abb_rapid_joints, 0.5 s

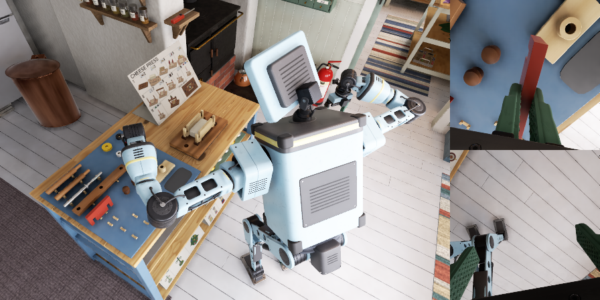R joints 140 90 -90 137 -77 102 -132, 326 -380 939, 1 -1 -100, 1 -100 1, 110. L joints 119 108 -74 109 95 -102 -22, 303 600 937, 0 1 -100, -41 -91 -1, 11. Torso joints 334. Base. Camera -462 587 1892, 59 -27 -76, -37 -93 4
T_ROB_R: MoveAbsJ [140.3,89.8,-90.3,137.3,-77.2,102.0,-131.7], vmax, fine, tool0;
T_ROB_R: g_MoveTo 110.0;
T_ROB_L: MoveAbsJ [118.6,108.0,-73.9,109.1,94.7,-101.8,-22.3], vmax, fine, tool0;
T_ROB_L: g_MoveTo 10.9;
Set_torso [334.4];
Set_base [0.0,0.0,0.0];

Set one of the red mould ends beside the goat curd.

T_ROB_R: MoveAbsJ [140.2,89.8,-90.4,137.3,-77.3,101.9,-131.7], vmax, fine, tool0;
T_ROB_L: MoveAbsJ [118.7,92.2,-70.1,114.0,97.1,-105.2,15.9], vmax, fine, tool0;
T_ROB_L: g_MoveTo 0.1;
Set_base [-0.1,0.1,0.0];
